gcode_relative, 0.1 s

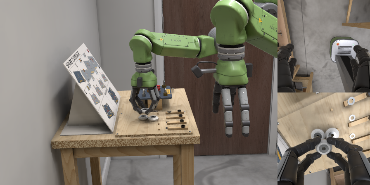R 589 -84 878, 0 0 -100, -93 36 -1, 12, tips 19 -13 146, 18 14 146, -18 14 145, -18 -13 146. L 386 365 1009, 0 0 -100, 0 -100 0, 126, tips 18 74 147, 18 -74 147, -18 -74 147, -18 74 147. Base. Camera 584 1164 1336, 2 -95 -30, -100 -1 -5

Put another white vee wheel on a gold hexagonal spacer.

T1 G91 G1 X-6.2 Y-19.9 Z11.1 A0.0 B0.0 C0.0 S0.0
